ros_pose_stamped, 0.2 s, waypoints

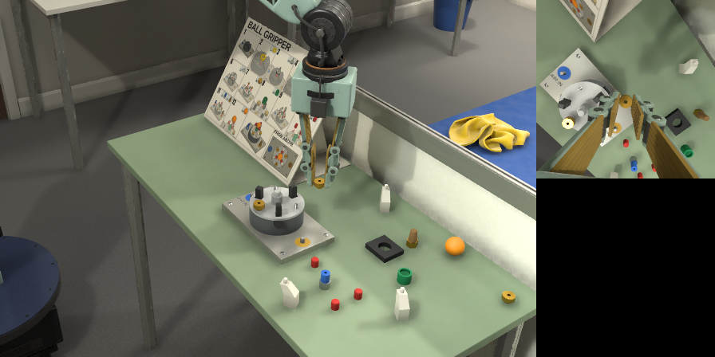R 1006 275 883, 1 0 -100, 94 34 1, 23. Base. Camera 1599 -835 1693, -46 70 -55, 83 55 1
pose: {position: {x: 1.0061, y: 0.2745, z: 0.8826}, orientation: {x: 0.576, y: 0.817, z: 0.004, w: 0.003}}
gripper: {position: 0.0235}
base: {forward: 0.0000, left: 0.0000, turn_left: 0.000}

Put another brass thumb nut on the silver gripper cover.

pose: {position: {x: 0.9895, y: 0.2690, z: 0.8960}, orientation: {x: 0.453, y: 0.891, z: 0.000, w: 0.000}}
gripper: {position: 0.0127}
